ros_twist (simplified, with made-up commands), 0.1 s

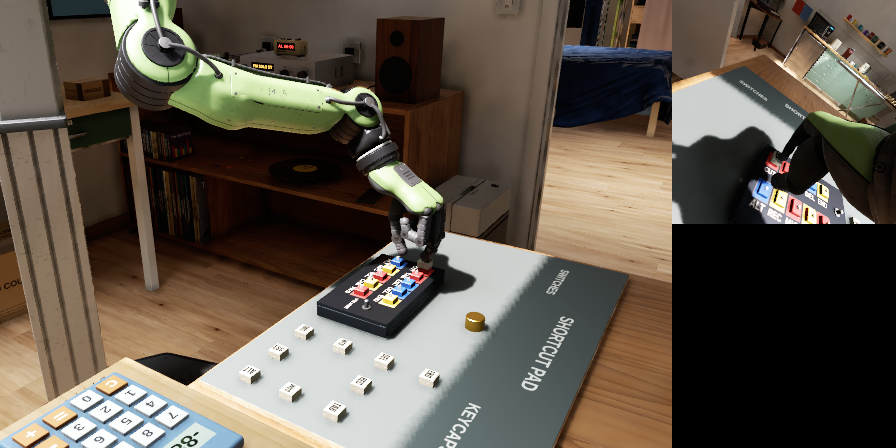R 383 -475 66, -1 -1 -100, 50 -86 0, 12, tips 15 26 125, 16 63 124, 6 43 74, -10 40 66. Base. Camera -91 -1170 445, 41 83 -37, 90 -44 0

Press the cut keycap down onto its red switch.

twist: {linear: {x: 0.001, y: 0.000, z: 0.051}, angular: {x: -0.05, y: 0.01, z: -0.01}}
gripper: {position: 0.015}
thumb: {thumb_x: 0.000, thumb_y: 0.000, thumb_z: 0.000}
index: {index_x: 0.001, index_y: 0.011, index_z: 0.001}
middle: {middle_x: 0.000, middle_y: 0.000, middle_z: 0.000}
ring: {ring_x: 0.000, ring_y: 0.000, ring_z: 0.000}
cmd_vel: {linear: {x: 0.000, y: 0.000}, angular: {z: 0.00}}
